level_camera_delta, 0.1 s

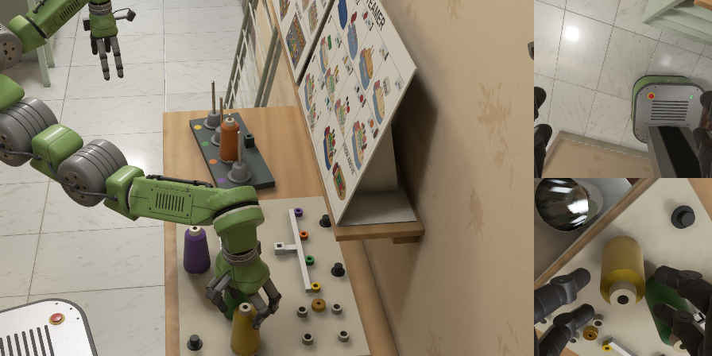R -25 1028 938, 5 99 9, -84 -1 54, 54, tips 18 -35 146, 18 35 146, -18 35 147, -18 -35 147. L -423 1016 1821, 0 100 0, 38 0 -92, 126, tips 18 74 147, 18 -74 147, -18 -74 147, -18 74 147. Base. Camera 1144, 1 61 79, 100 -1 0

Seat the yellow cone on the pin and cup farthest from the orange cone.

R501519500500500500501i500501500m500500500r500500500 L500500500500500500500 B500500500
